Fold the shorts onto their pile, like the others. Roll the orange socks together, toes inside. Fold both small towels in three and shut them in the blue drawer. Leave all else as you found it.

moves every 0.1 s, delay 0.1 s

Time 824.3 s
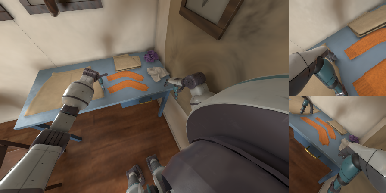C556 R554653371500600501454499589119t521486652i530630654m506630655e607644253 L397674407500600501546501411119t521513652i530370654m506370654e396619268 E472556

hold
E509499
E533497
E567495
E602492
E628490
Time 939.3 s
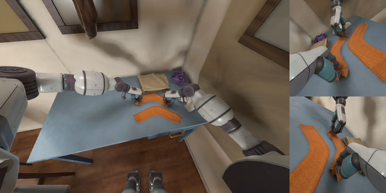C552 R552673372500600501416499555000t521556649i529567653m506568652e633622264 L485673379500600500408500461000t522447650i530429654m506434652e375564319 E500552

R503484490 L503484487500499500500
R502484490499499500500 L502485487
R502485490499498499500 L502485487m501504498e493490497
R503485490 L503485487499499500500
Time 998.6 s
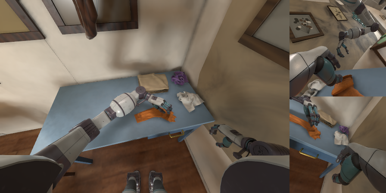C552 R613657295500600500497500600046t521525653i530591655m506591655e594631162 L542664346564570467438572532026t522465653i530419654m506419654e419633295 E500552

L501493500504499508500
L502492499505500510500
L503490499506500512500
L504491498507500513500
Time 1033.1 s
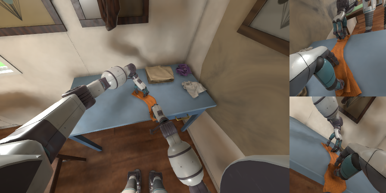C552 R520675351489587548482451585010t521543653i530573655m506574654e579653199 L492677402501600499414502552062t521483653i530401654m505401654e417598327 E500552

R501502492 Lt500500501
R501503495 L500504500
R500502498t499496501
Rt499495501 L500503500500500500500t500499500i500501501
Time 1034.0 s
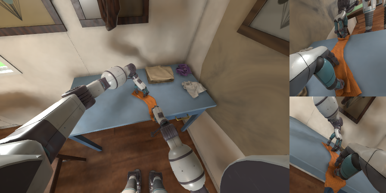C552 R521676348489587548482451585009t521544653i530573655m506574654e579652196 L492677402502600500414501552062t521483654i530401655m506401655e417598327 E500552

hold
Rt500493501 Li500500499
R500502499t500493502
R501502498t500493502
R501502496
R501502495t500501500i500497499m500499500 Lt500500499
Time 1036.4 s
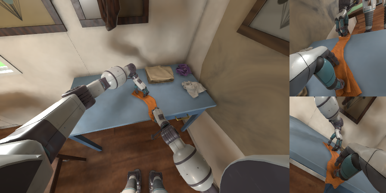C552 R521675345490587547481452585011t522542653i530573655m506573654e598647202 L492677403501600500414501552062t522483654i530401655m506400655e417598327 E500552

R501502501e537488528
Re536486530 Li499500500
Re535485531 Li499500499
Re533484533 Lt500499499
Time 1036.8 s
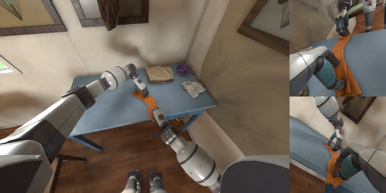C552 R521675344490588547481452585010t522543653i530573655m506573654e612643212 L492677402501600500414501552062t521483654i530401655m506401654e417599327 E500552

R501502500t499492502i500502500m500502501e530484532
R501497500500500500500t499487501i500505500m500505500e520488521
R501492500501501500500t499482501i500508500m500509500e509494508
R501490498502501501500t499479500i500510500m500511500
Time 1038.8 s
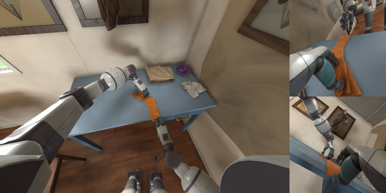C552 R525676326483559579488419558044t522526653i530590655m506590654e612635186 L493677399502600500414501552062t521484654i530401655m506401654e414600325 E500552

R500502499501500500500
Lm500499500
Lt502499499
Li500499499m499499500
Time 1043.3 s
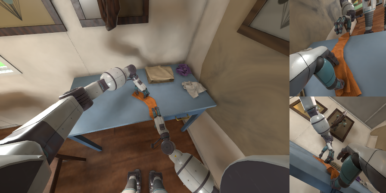C552 R521674344482553583488415552078t521509653i530608655m506607655e606643200 L493677399502600500414501552062t521483654i530401655m506401655e414600325 E500552

R501501497t500505500i500496500m500495500
R501502498i500496500m500495500 Lt500500499
R500502499t500504500i500496500m500495500 Li500500499
R500501498t500504500i500496500m500495500
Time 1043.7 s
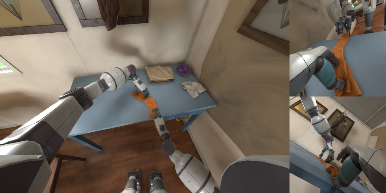C552 R521674342482553583488415552068t522514653i530603655m506601655e607642199 L493677399502600500414501552062t521483653i530401655m506401655e414600325 E500552

R500501498t500504500i500495500m500495500
R501501498t500504500i500495500m500495500
R501501498t500504500i500495500m500495500
R501501498t500504500i500495500m500496500 Lm500498500
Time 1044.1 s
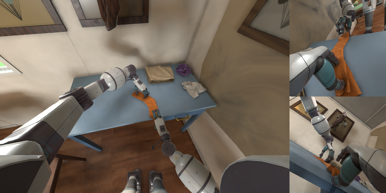C552 R521675342482553583488415552057t522519653i530598655m506595655e608642199 L493677399502600500414502552062t521483653i530401654m506401654e414600325 E500552

R500502498t500504500i500495500m500495500 Lt500500501
R500502498t500504500i500494500
R500502498t500504500i500494500m500495500
R501501498t500504500i500494500m500496500 Li499500501m500499501
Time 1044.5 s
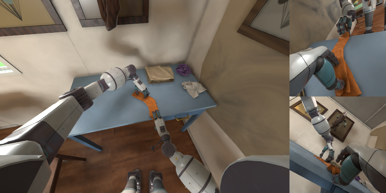C552 R521675341482553583488415552047t522523653i530591655m506590655e608642198 L493677399502600500414501552062t521483653i530401654m506400654e414600325 E500552

R501501498t500504500i500494500m500495500
R501501498t500504500
R500502498t500504500i500495500m500495500
R500502498t500504500i500496500
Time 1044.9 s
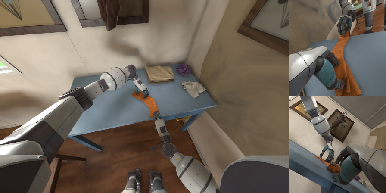C552 R522675340482553583488415552038t522527653i530585655m506585655e609641198 L493677399502600500414501552062t521483654i529401655m506400655e414600325 E500552

R500502498t500504500i500494500m500495500
R501502498t499504500
R501503498t499507500i500495500m500495500 Li501500500
R500503498t500505500m500496500
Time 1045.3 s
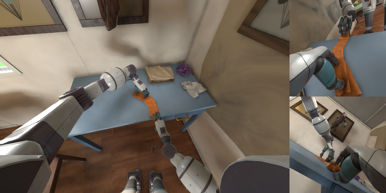C552 R522676339482553583488415552026t521532653i530579655m506579655e609641198 L493677399502600500414501552062t521483654i529401655m506400655e414600325 E500552

R500503499t500505500i500495500m500495500 Li501499499
R500503499t500505500m500496500 Lt500500499m500499500
R501503499t500505500i500495500m500495500
R501503499t500505500
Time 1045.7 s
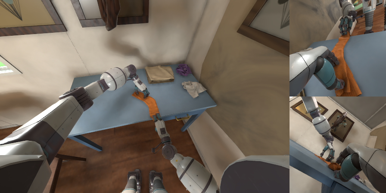C552 R522677338482553583488415552016t521538653i530574655m506574655e610641198 L493677399502600500414501552062t521483653i530401654m506400655e414600325 E500552

R501503499t500505500i500494500m500495500
R500503499t500505500i500493500m500495500
R500503499t500505500i500493500m500494500 Li499500501m500500501
R500502499t500505500i500492499m500494500 Lt500500501
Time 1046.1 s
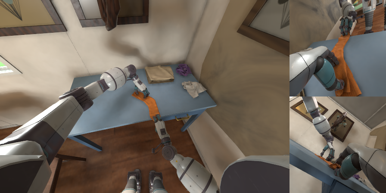C552 R522678337482553583488415552003t521544654i530567656m506568655e610640198 L493677399502600500414501552063t521483653i530400654m506400654e414600325 E500552

R500502499t500506499m500494499
Rm500494499
R500501500t501509498i499493498m500497499
Rt501514496i499490497m501496498
Rt502518495i499488496m501495497 Lm500499500
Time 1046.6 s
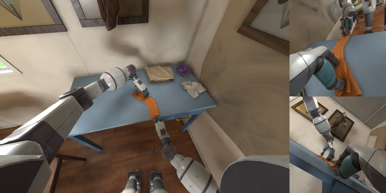C552 R522679337482553583488415552000t521544654i530564655m506564655e610640198 L493677399502600500414501552062t521483653i529401655m506401655e414600325 E500552

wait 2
Li501500500
hold
Li501500499
hold
R500500501499500500500
R500500501497500500500 L500501499
R500499501494500499500 L500497499
R500498502491501499500 L499492500i499500501
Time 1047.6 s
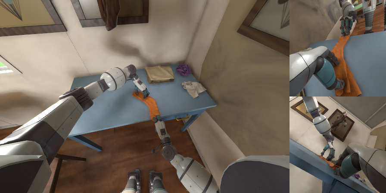C552 R522679337482554582488416553000t521544654i530564655m506564655e610640197 L493677398502600500414501552062t521484653i530401654m506401655e414600325 E500552

R500497502489501498500 L499488500
R499496501488500498500e469505475 L500487499m500500499
R500495501489500498500e487502490 L500489499m500501500
R500494502488500498500e516498514 L498489499500499500500
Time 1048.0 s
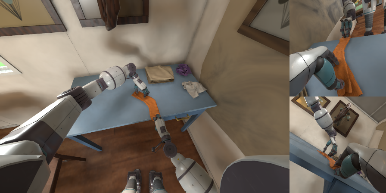C552 R522679337484564575487423563000t521544654i530564655m506564655e601642189 L492673398502600500414501552063t521484654i530401655m506400655e412598325 E500552

R501495504486500497500 L494491497500496500500
R499495504484500497500 L488491494499494500500
R499494504484500496500 L480488491500494500500
R498495502484500496500 L474490486500494500500e467495485
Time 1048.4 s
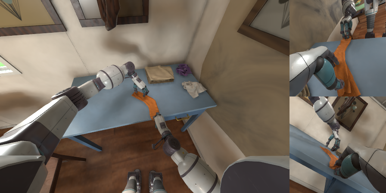C552 R522677337486576563485435575000t521544654i530564655m506564655e611640199 L491669397501600500413501549062t521483654i529401655m506401655e406597323 E500552

R499495502484499496500 L469492483499494500500e463495482
R499493504484499497500 L466491483499494500500
R500494505484500497500 L465494482499495500500
R499494505484500497500 L466495481500495500500
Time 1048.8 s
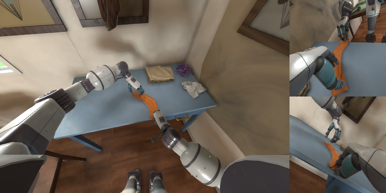C552 R522675339491590543481456588000t521544654i530564655m506564655e621638217 L479664391501600500409500540062t521483654i529401655m506401655e392596317 E500552

R498494505484500497500 L466495482500494500500
R498495505484500497500 L469497481499494500500
R498496505484500496500 L473499483499494500500
R499496506484500496500e496500538 L477500482499494500500
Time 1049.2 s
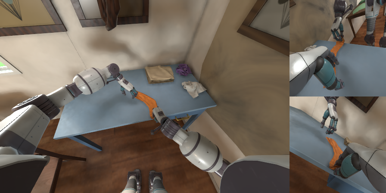C552 R522673340494597523480476595000t521544654i530564655m506563655e622638231 L465662384500600500406500533062t521483654i529401655m506401655e378595307 E500552

R499497506484500497500 L479501479499493500500
R499497506484500497500 L481501476500493500500e473493475
R499498505484500497500 L483501472500494500500e472493474
R499497506485500496500 L484501470500494500500e473493473
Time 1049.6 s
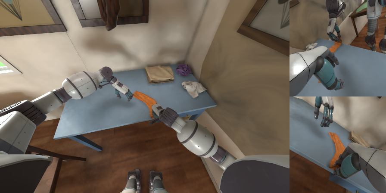C552 R522672341499600502479498598000t521544655i530564655m506563655e619638245 L457662376500600500403500524062t521483654i529401655m506401655e367593297 E500552

R499499506485500496500 L486502469499494500500e475494472
R498497507485500497500e488497535 L488501471499493499500
R499498506484500497500e491493537 L490501471499493499500
R499499506484500497500 L491503473500493500500
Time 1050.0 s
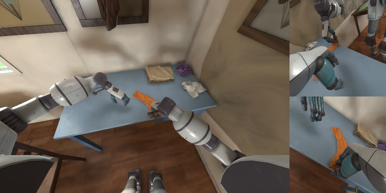C552 R521671342503598481480519596000t521544655i530563655m506563655e614638258 L451662364500600500401500515062t521483654i529401655m506401655e357590286 E500552

R499500506484500497500 L493502477500494500500
R498501505485500497500 L495502481500495500500
R499501505485500496500 L496501485500495499500
R499501505485499496500 L498501488
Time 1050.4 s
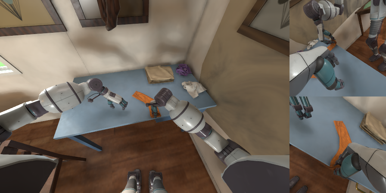C552 R521671343507592460481540590000t521544655i530563655m506563655e609637270 L448663354499600500400499507062t521483654i529401655m506401655e351587277 E500552

R499501505485499496500e486494527 L498501490500497500500
R499501505485500497500e492488530 L499502490499498500500
R500502505485500497500e496484532 L499502490499497500500
R499502504484500497500e497483532 L499501491
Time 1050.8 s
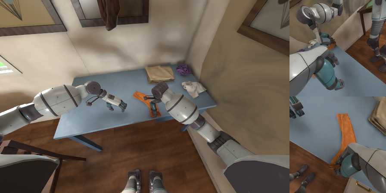C552 R521671344512582445482557580000t521544655i530563655m506563655e603635281 L447664350500600500400500502062t521483654i529401655m506401655e348586273 E500552

R499503504484500497500e495482531 L499501493500498500500
R499502504486500497500e496482529 L499501494500498500500
R499502504487500497500e497482526 L500501496500497500500
R500503502489500497500e497485522 L500502496
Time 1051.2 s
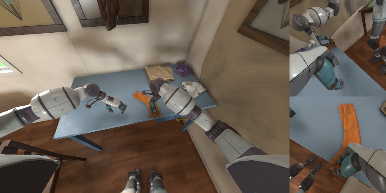C552 R521671345516566427485575565000t521544655i530563655m506563655e602627293 L447664346500600500400500499062t521483654i529401655m506401655e346585271 E500552

R500502503492501498500e498488517
R500501502495501499500 L500500499500499500500
hold
hold
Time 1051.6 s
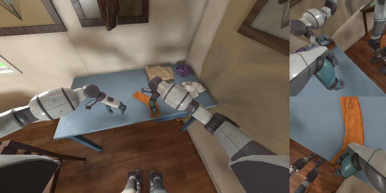C552 R521672345517556419488583555000t521544655i530563655m506563655e600623300 L447665345500600499400500497062t521483654i529401655m506401655e346585270 E500552

hold
hold
L500501500
R500501500 L500502499
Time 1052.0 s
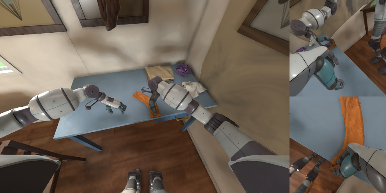C552 R520672345517556419488583554000t521544655i530563655m506563655e600623300 L447664345500600499400500496062t521483654i529401655m506401655e346585270 E500552

hold
hold
hold
R500501501e502495504
R500502503e504491507
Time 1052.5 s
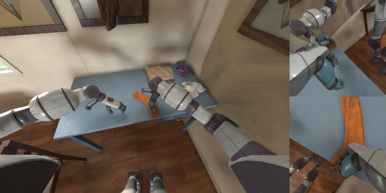C552 R520672345517556419488583554000t521544655i530563655m506563655e600623300 L447665345500600499400500496062t521483654i529401655m506401655e346585269 E500552

R500502504500499500500e504490509
R499503504e502492507
Re501495504
hold
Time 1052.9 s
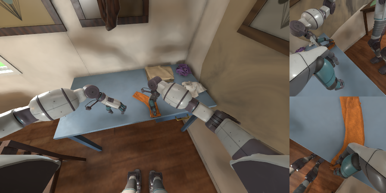C552 R520673346518555419488583554000t521544655i530563655m506563655e601619303 L447665345500600499400500496062t521483654i529401655m506401655e346585269 E500552

hold
hold
hold
hold
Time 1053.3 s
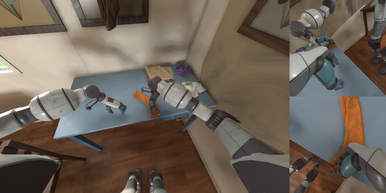C552 R520673347518556419488583554000t521544655i530563655m506563655e602619303 L447665345500600499400500496062t521483654i529401655m506401655e346585270 E500552

R500499499i499489496e503497502
R500498499501501500500t501512496i499494498m500500499e505494504
R500498499t501504498i499504500m500507500e507491505
R500497499t500498499i500511500m500512500e506491506
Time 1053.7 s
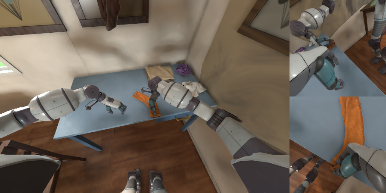C552 R520673347517556419488583555000t521543654i530563655m506564654e603618304 L447665345500600499400500496062t521483654i529401655m506401655e346585269 E500552

R500498498t501497499i500510499m500511500e506491506
R500498498t501496499i500511498e505491505 L500501500
Ri500507499e505490506
R501498500t500499500i500503500
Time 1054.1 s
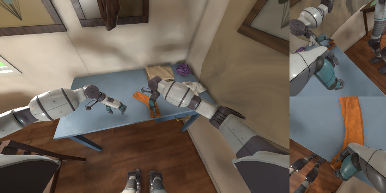C552 R520672346517556419488583555014t521541653i530575654m506575654e605614306 L447665345500600500400500496062t521483654i529401655m506401655e346585270 E500552

hold
Ri500499500
hold
hold
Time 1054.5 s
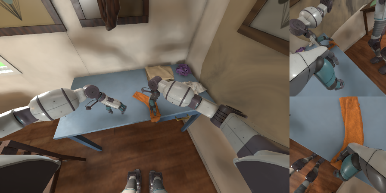C552 R520672346517556419488583555015t521540653i530576654m506576654e606612307 L447665345500600500400500496062t521483654i529401655m506401655e346585270 E500552

hold
R499500505
R498500510e495495507
R496500515501500500500
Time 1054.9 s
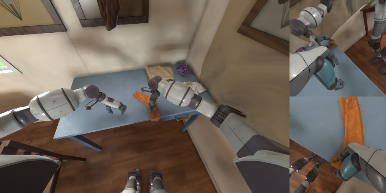C552 R520672347517556419488583555015t521540653i530576654m506576654e606612307 L447665345500600499400500496062t521483654i529401655m506401655e346585270 E500552

R496500517503500500500
R496500517506500501500
R496498516508500501500
R497496512509500502500
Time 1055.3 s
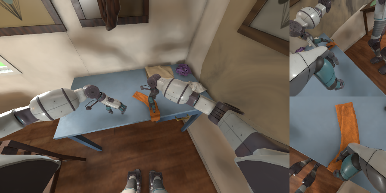C552 R519672354517561422488580559015t521540653i530576654m506576654e604611310 L447665345500600499400500496062t521483654i529401655m506401655e346585269 E500552

R498497507509500502500
R500498504510500502500
R500497502510500502500
R500497501509500502500
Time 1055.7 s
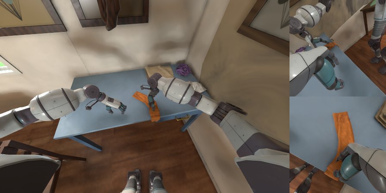C552 R518671357515569429486572568015t521540653i530576654m506576654e606610309 L447665345500600499400500496062t521483654i529401655m506401655e346585270 E500552

R500497501509500502500
R500497500509500502500
R500497500509500502500
R500498500509500502500
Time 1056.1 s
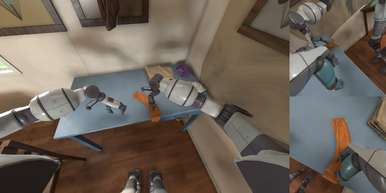C552 R518670358513579440484561577015t521540653i530576654m506576654e610610307 L447665345500600499400500496062t521483654i529401655m506401655e346585270 E500552

R500498500509500502500
R501497500509500502500
R500497499509500502500
R500497499509500502500
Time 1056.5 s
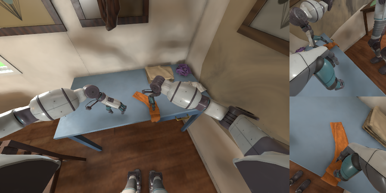C552 R518669359511585449483552584015t521540653i530576654m506576654e615610303 L447665345500600499400500496062t521483654i529401655m506401655e346585270 E500552

R500498498509500502500
R501497499508500502500
R500497499507500502500
R500498499506500501500
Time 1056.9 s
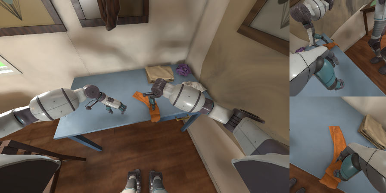C552 R518668359509591460481541589015t521540653i530576654m506576654e619610299 L447665345500600499400500496062t521483654i529401655m506401655e346585270 E500552

R500499499504500501500
hold
hold
hold
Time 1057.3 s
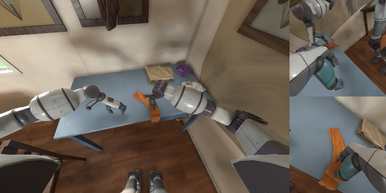C552 R518668359508594466481535592015t521540653i530576654m506576654e621610298 L447665345500600499400500496062t521483654i529401655m506401655e346585270 E500552

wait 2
Rt500503500i500498500m500497500
R500501502t500505500i500497500m500495500
Ri500497500
R499501503t500505500i500496500m500495500e500498503
R499501502t500504500i500496500m500495500
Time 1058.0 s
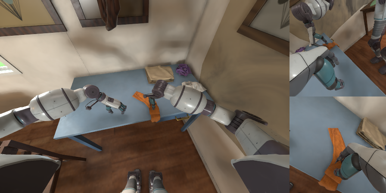C552 R518668359508594466480535592007t522545653i530573654m506571654e620610298 L447665345500600499400500496062t521483654i529401655m506401655e346585270 E500552

R500501502t500504500i500496500m500495500
R500501501t500504500i500496500m500495500
R500500501t500504500i500496500m500495500
Rt500505500i500496500m500495500
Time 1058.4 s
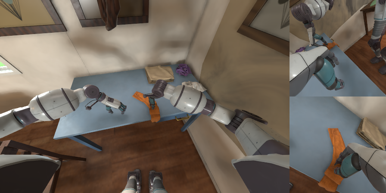C552 R517668360508594466481535592000t522549654i530568655m506565655e620610298 L447665345500600499400500496062t521483654i529401655m506401655e346585270 E500552

Rt500506500i500495500m500496500
Ri500494499
Rt500503499i500493499
Rt500510497i500493498m500496498
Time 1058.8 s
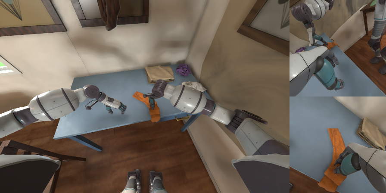C552 R517668360508594466481535592000t521549655i530567656m506563656e620610298 L447665345500600499400500496062t521483654i529401655m506401655e346585270 E500552

Rt501515495i499491496m500495497
Rt501519494i499489496m500494497
hold
hold
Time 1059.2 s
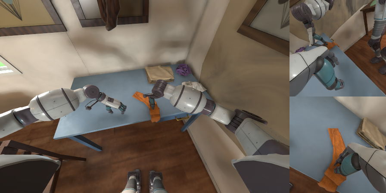C552 R517668360508594466481535592000t521549655i530567656m505562655e620610298 L447665345500600499400500496062t521483654i529401655m506401655e346585270 E500552

R500498498502500500500
R501497496504500501500
R502495493507500502500
R502494491509500502500
